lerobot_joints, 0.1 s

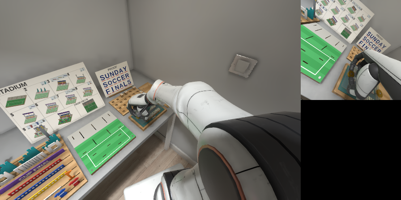R joints 12 -14 140 34 35 -78, 474 7 41, 0 0 -100, 92 40 0, 8, tips 17 45 156, 31 86 157, 9 63 98, -14 59 88, -31 58 80. Torso joints 370. Camera 16 125 637, 66 -27 -70, -38 -92 0
{"j1.pos": 12.2, "j2.pos": -14.3, "j3.pos": 139.7, "j4.pos": 34.2, "j5.pos": 35.4, "j6.pos": -77.9, "grip.pos": 6, "thumb_x.pos": 17.5, "thumb_y.pos": 45.4, "thumb_z.pos": 155.6, "index_x.pos": 30.8, "index_y.pos": 85.9, "index_z.pos": 156.8, "middle_x.pos": 8.8, "middle_y.pos": 63.1, "middle_z.pos": 98.3, "ring_x.pos": -13.8, "ring_y.pos": 59.0, "ring_z.pos": 87.7, "little_x.pos": -30.8, "little_y.pos": 57.9, "little_z.pos": 79.7, "t1.pos": 370.4}

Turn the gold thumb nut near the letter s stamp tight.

{"j1.pos": 12.1, "j2.pos": -14.3, "j3.pos": 139.8, "j4.pos": 34.2, "j5.pos": 35.3, "j6.pos": -77.8, "grip.pos": 0, "thumb_x.pos": 26.5, "thumb_y.pos": 51.4, "thumb_z.pos": 152.6, "index_x.pos": 25.8, "index_y.pos": 80.9, "index_z.pos": 153.8, "middle_x.pos": 8.8, "middle_y.pos": 63.1, "middle_z.pos": 97.8, "ring_x.pos": -13.9, "ring_y.pos": 58.8, "ring_z.pos": 87.0, "little_x.pos": -30.4, "little_y.pos": 57.9, "little_z.pos": 79.8, "t1.pos": 370.4}
